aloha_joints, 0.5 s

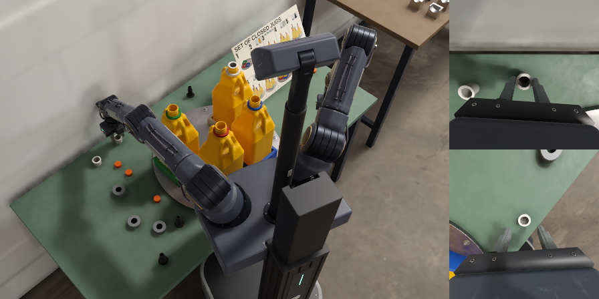R joints 35 42 -11 105 -21 21 8, 348 -455 84, 0 0 -100, -53 -85 0, 56. L joints 16 84 -13 32 -8 52 2, 671 368 26, 12 3 -99, 26 -97 0, 36. Torso joints 573. Base. Camera -622 457 1620, 53 -24 -81, -42 -91 0
[0.281, 1.466, -0.223, 0.553, -0.136, 0.903, 0.035, 0.33, 0.616, 0.736, -0.191, 1.837, -0.371, 0.362, 0.145, 0.51, 0.573, 0.000, 0.000, 0.000]

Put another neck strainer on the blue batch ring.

[0.190, 1.118, -0.243, 0.978, -0.150, 0.836, 0.056, 0.00, 0.616, 0.735, -0.191, 1.837, -0.371, 0.362, 0.145, 0.51, 0.573, 0.000, 0.000, 0.000]
